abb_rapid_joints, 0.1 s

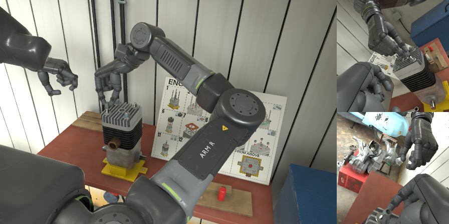R joints 110 25 -76 87 120 -76 -17, 458 17 270, -16 3 -99, 8 100 1, 2, tips 16 34 124, 17 58 126, 6 45 63, -10 43 56, -22 41 51. L joints 110 66 -84 108 131 -53 -35, 468 163 262, 11 -36 -93, -29 88 -38, 17, tips 17 -24 106, 17 -69 108, 6 -43 74, -10 -41 66, -22 -39 60. Torso joints 185. Base. Camera -108 -326 633, 82 23 -52, 30 -95 5
T_ROB_R: MoveAbsJ [110.0,25.0,-76.1,86.8,120.0,-75.7,-16.9], vmax, fine, tool0;
T_ROB_R: g_MoveTo 2.3;
T_ROB_R: Set_thumb [16.2,34.1,124.2];
T_ROB_R: Set_index [16.8,57.6,126.1];
T_ROB_R: Set_middle [6.3,45.3,62.6];
T_ROB_R: Set_ring [-10.3,43.0,55.7];
T_ROB_R: Set_little [-21.9,41.4,51.0];
T_ROB_L: MoveAbsJ [110.1,66.3,-83.6,108.4,130.5,-52.7,-35.3], vmax, fine, tool0;
T_ROB_L: g_MoveTo 17.0;
T_ROB_L: Set_thumb [17.1,-24.3,105.8];
T_ROB_L: Set_index [17.1,-69.2,107.9];
T_ROB_L: Set_middle [6.1,-43.5,74.2];
T_ROB_L: Set_ring [-9.9,-40.6,66.1];
T_ROB_L: Set_little [-21.6,-39.1,59.9];
Set_torso [185.3];
Set_base [0.0,0.0,0.0];

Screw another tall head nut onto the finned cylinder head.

T_ROB_R: MoveAbsJ [109.7,25.2,-76.1,87.2,119.7,-75.3,-17.0], vmax, fine, tool0;
T_ROB_R: g_MoveTo 0.0;
T_ROB_R: Set_thumb [17.9,43.0,121.4];
T_ROB_R: Set_index [17.9,48.5,123.2];
T_ROB_R: Set_middle [6.3,45.3,62.5];
T_ROB_R: Set_ring [-10.6,43.3,55.4];
T_ROB_R: Set_little [-21.2,40.6,51.1];
T_ROB_L: MoveAbsJ [110.1,66.4,-83.6,108.3,130.6,-52.7,-35.4], vmax, fine, tool0;
T_ROB_L: g_MoveTo 17.6;
T_ROB_L: Set_thumb [17.1,-24.1,105.9];
T_ROB_L: Set_index [17.1,-69.1,107.9];
T_ROB_L: Set_middle [6.1,-43.5,74.5];
T_ROB_L: Set_ring [-9.9,-40.6,66.2];
T_ROB_L: Set_little [-21.4,-39.1,59.9];
